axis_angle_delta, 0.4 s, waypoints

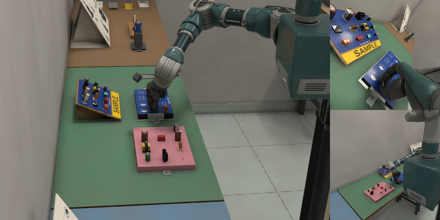R 491 -241 41, -2 -2 -100, 26 -96 1, 9, tips 15 35 124, 24 56 124, 6 62 125, -10 43 56, -22 42 51. Base. Camera 576 1558 954, -6 -89 -46, -100 6 3

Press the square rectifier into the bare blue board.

position: -0.2 0.0 -0.8; rotation: -0.32 0.95 0.06 0.4; gripper: 0.0; thumb: 0.0 1.9 -0.7; index: -0.1 -0.4 -0.1; middle: 0.0 -1.4 -0.6; ring: 0.0 0.0 0.0; little: 0.0 0.0 0.0
base: 0.0 0.0 0.0
